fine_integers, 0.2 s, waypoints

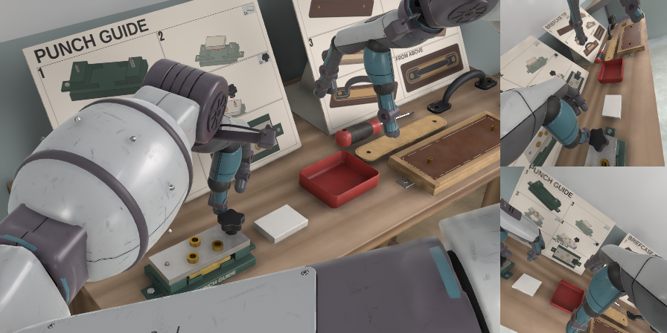R 637 -94 936, 0 0 -100, 100 2 0, 119, tips 21 -14 152, 30 130 154, 6 130 155. L 673 116 833, 0 0 -100, -67 74 0, 39, tips 18 -35 151, 34 -93 155, 9 -94 154. Camera 35 544 1442, 65 -48 -59, -58 -81 2
63656,-9363,93633,21958,22454,-29,11900,2128,-1355,15192,2993,12957,15361,574,13025,15452,67303,11607,83319,11269,-29281,-48,3853,1801,-3459,15144,3390,-9343,15462,940,-9361,15445

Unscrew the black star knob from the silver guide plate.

63588,-9271,93710,21950,22446,-27,11900,2124,-1353,15192,2996,12954,15362,572,13023,15453,65785,12704,83145,9960,-29750,-48,5408,1581,-1787,15305,3388,-9349,15459,943,-9367,15441
